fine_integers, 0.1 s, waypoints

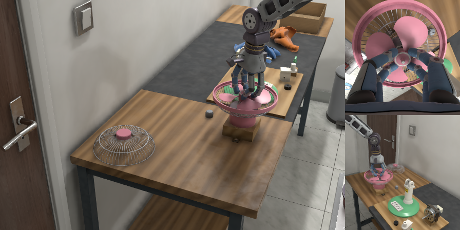R 734 -251 151, 8 -3 -100, 78 -62 8, 20, tips 20 -16 146, 18 20 146, -18 18 146, -18 -18 146. Camera 444 1005 830, 34 -78 -52, -91 -40 1
73427,-25077,15134,27719,13403,949,2010,1952,-1643,14618,1842,1967,14624,-1842,1759,14631,-1842,-1828,14602

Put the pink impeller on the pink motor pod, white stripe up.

73742,-25106,17280,27677,13402,967,3417,1855,-2610,14626,1842,2685,14603,-1842,2514,14624,-1842,-2612,14612
